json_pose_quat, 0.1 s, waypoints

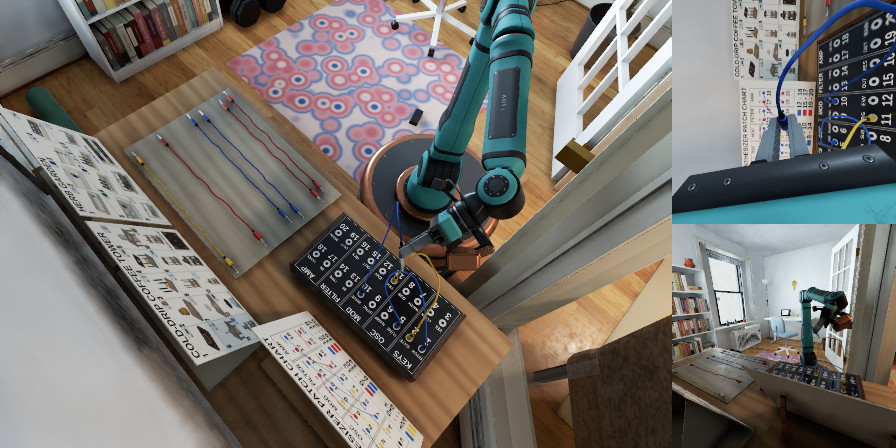R 607 101 296, 74 -41 -53, -63 -13 -77, 12. Base. Camera 1005 149 1113, -39 -23 -89, -60 79 6
{"arm": {"position": [0.607, 0.101, 0.296], "rotation": [0.148, -0.597, 0.641, -0.460], "gripper": 0.012}, "base": [0.000, 0.000, 0.000]}

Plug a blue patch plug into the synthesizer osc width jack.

{"arm": {"position": [0.592, 0.192, 0.270], "rotation": [0.009, -0.784, 0.358, -0.506], "gripper": 0.000}}
